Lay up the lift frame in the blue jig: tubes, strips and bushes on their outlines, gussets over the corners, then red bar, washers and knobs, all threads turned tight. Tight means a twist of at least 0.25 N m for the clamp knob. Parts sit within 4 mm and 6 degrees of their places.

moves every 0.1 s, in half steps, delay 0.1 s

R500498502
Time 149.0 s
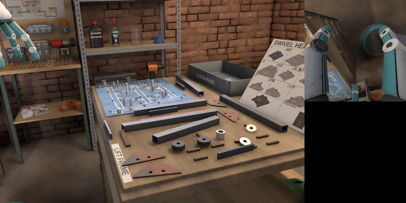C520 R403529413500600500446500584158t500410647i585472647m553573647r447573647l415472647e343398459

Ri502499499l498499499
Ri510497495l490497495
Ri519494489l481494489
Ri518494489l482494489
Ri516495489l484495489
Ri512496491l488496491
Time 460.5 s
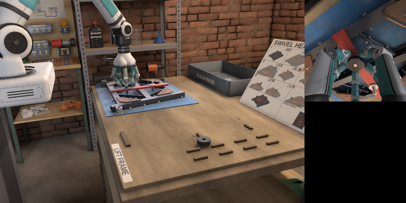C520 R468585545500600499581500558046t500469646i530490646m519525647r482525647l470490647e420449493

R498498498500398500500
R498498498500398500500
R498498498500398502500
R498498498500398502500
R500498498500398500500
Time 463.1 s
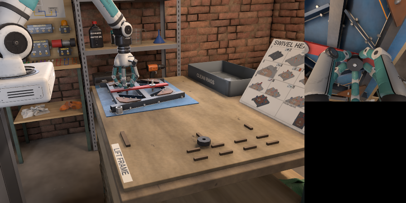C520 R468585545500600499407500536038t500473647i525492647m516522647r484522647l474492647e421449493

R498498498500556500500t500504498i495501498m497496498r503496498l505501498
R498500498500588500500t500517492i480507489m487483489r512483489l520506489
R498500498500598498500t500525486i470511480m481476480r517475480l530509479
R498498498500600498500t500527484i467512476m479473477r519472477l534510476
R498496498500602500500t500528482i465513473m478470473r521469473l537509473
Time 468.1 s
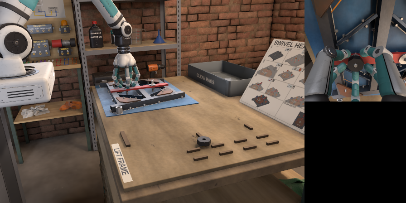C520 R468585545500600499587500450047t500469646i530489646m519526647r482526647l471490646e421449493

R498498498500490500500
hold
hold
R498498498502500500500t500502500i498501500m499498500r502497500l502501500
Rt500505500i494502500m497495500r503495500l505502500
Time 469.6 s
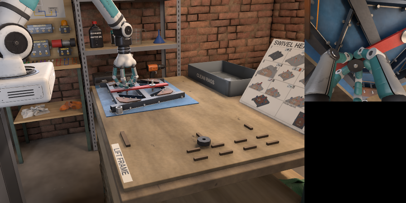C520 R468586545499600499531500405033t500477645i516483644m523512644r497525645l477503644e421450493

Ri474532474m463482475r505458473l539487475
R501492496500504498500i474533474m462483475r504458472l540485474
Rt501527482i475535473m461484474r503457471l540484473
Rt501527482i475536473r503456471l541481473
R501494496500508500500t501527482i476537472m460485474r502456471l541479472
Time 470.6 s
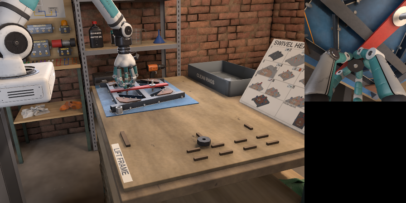C520 R469586545499600500497500400031t500477645i513482643m521508643r495524645l475507643e421450493

Rt502528481i482539475m457495476
Rt502528481i482539476
R495492495t502527482l543468472
Rt501521487i481530480m465491480r503459474l540477476
Rt500508496i494512496m490495495r502484493l518495493
Rt500499500i501500500m500501500r500500501l499500500
Rm500501500r499501500
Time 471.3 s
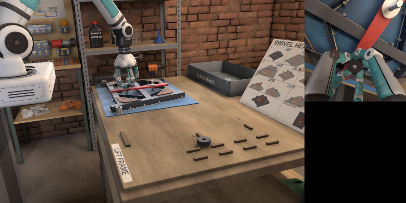C520 R469586545499600500487500401032t500477645i512481643m523506642r498525644l476509643e421450493

Rm499502500l498499500
Rt500500499i500502499r498500500
R496492497t500498499i502502499m499503500r497502500l497498500
R496474497t500493500i510501501m502510501r492505501l494493502
R500456492500498500500t500490501i516505502m500517502r485503502l493488503
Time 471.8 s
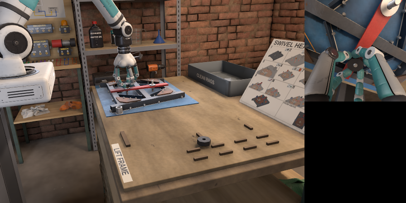C520 R468585545499600500484500401039t500473645i516479643m526509643r496528644l473508643e420448492

R514454470498480498500t500493501i517507502m498517502r487501502l495486503
R529466444498460498500t500498501i510507502m496511502r491499501l497489502
R541478426496448499500i504505501m496506501r495499500l499492501
R545488415496440499500i501503501m497502501r497499500
R546494409496436499500
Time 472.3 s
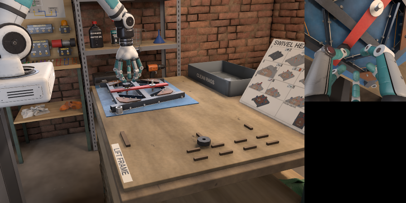C520 R475576533501600498516498401053t500466646i533488646m522527646r481529646l467492646e419444482

R548496407494434499500
R549498405494432499500m499500500l500499500
R549498405494432499500t500499500
R549498405494432499500
R549498405494432501500
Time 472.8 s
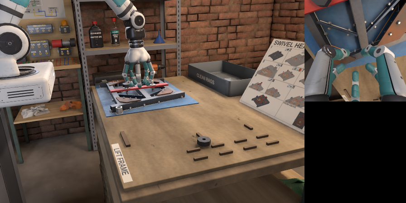C520 R489575507503600495572494431053t500466647i533489646m520528646r480528646l468490646e422443474

R549498405492432500500
R549498405492432500500
R549496405492432500500
R551498406491432502500
R549498405491432502500
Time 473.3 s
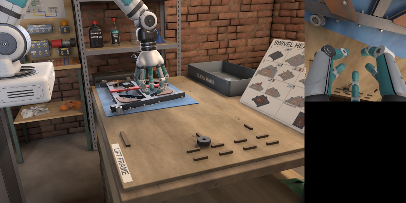C520 R502575484506600492598493482053t500465647i533489646m520528646r480528646l468490646e426444467

R549498405491432502500
R548498407489432502500
R550498408489432504500
R551498406489432504500
R549498405489432504500
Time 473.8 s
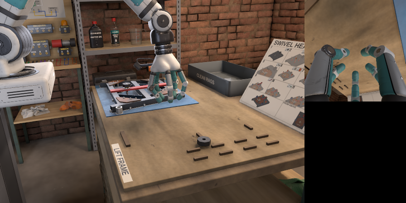C520 R516575458509599489589497546053t500465647i533489646m520528646r480528646l468490646e433447459

R548498407489432504500
R548500409489434506500
R545506411489436506500
R543514414489440504500
R539528424489446504500
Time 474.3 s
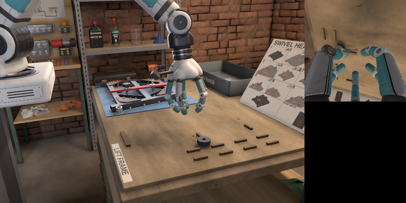C520 R532576430511598486538509592053t500465647i533489646m520528646r480528646l468490646e444455448

R532538437491454504500
R520544461493470503500
R508540481496486499500
R501524494498494500500
hold
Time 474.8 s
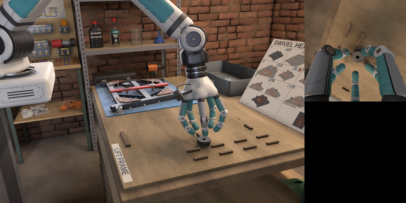C520 R538587417513598484509515598053t500465647i533489646m520528646r480528646l468490646e451463443

hold
hold
hold
hold
R498498502
R497498504
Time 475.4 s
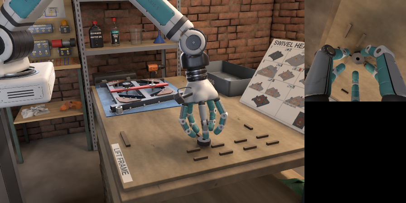C520 R538588417513598484509515598053t500465647i533489646m520528646r480528646l468490646e451463443

hold
hold
hold
R498512502500500498500
R497528504
R498528502
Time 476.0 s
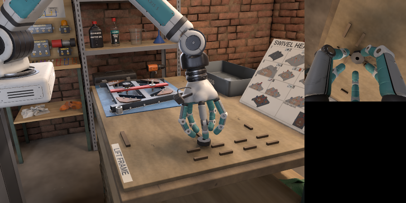C520 R538590418513598484509515599053t500465647i533489646m520528646r480528646l468490646e452464443

R500520500
R498516500
R498514500
hold
hold
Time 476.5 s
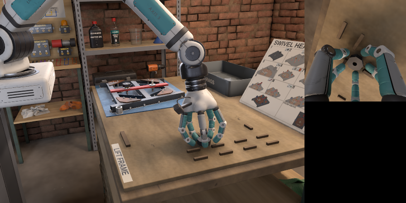C520 R538595418514598484509515599053t500465647i533489646m520527646r480528646l468490646e454466443

Rt500502500i499501500r500499501l501500501
Rt500505500i496502500m498497501r502496501l504501501
Rt500508500i492503500m496494501r504494500l507502500
Rt500510500i490503500m494492501r506492500l510503500
Rt500505500i493502500m496495500r504495500l506502500
R498500500t500505500i495501500m497496500r503496500l505502500
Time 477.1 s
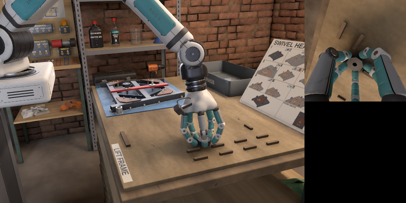C520 R538595418513598484509515599038t500474647i526492647m516521647r484522647l474492647e454466443

Rt500506498i493502497m495493497r505494497l508503497
Rt500517491i477507487m485480487r514481487l524508486
R498500500t500527483i465511475m478470475r521470475l536511474
R498490500i465512474m478469473r521470474l536511473
R498476502t500526483i465512473m477468471r521469473l536512473
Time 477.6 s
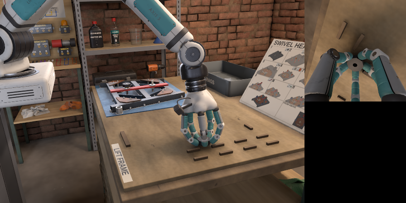C520 R538595418513598484509515599033t500477646i523492646m515520647r486521646l477492646e454466443

R497454504t500527483i464513472m476467470r522468472l536512473
R496438509500498500500r522467472
R491436527500490502500r522467471l537512472
R485442546501480504500
R480452563501474504500
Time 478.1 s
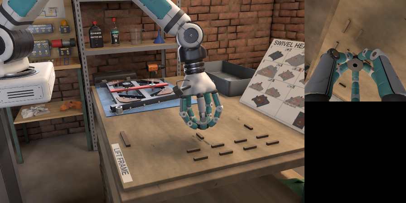C520 R537582423514598485503515599033t500477646i523492646m514521646r486520646l477492646e449460445

R478464575501470504500
R476474583501466506500m477466469
R475480587501464506500
R473488590501462506500
R470492594501460506500
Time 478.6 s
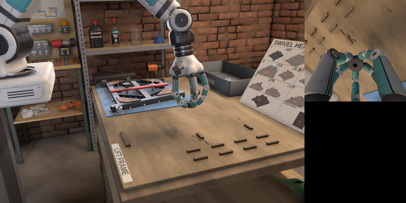C520 R531574445513599489471514595032t500477646i523492646m515520646r486520646l477492646e441452453

R469496596503460505500
R471498596503460505500i464514472l536513472
R471498596501460504500
R469498598501460504500
R471498598503458505500
